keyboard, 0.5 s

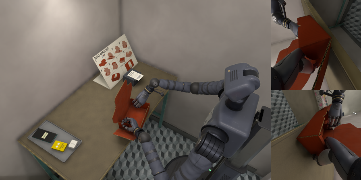R 42 1178 957, -46 86 20, -38 0 -92, 4, tips 16 40 122, 20 58 124, 4 60 124, -12 61 121, -28 61 109. L -52 1149 748, -85 45 26, -29 1 -96, 3, tips 14 -47 122, 20 -66 128, 3 -64 128, -12 -45 118, -28 -55 109. Base. Camera 2019, 2 73 69, 100 -2 0

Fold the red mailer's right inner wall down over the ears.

R> x4 thumb 2 5 -3 index 0 -3 -1 middle 0 -2 -1 little 1 -2 -1 L> d21 r37 s5 k3 q1 l15 z52 thumb 1 30 2 index 1 -20 -3 middle 2 -20 -3 ring 2 -40 0 little 0 -23 0
